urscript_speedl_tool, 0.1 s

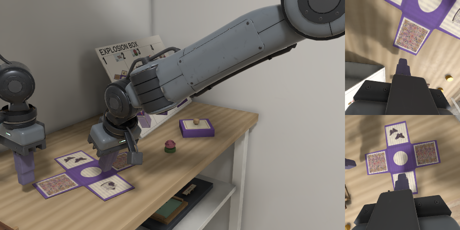R -150 355 673, -33 87 37, 74 0 67, 0. L -311 362 624, -4 100 0, 81 3 -59, 0. Base. Camera 410, 0 33 94, 100 0 0

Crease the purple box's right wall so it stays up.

speedl(in_tool([-0.021, 0.000, 0.037, 0.00, 0.00, 0.00]), a=5) # right
rq_move(254) # right
speedl(in_tool([0.000, 0.004, 0.053, 0.00, 0.00, 0.00]), a=5) # left
rq_move(254) # left
set_base([0.000, 0.000, 0.00])
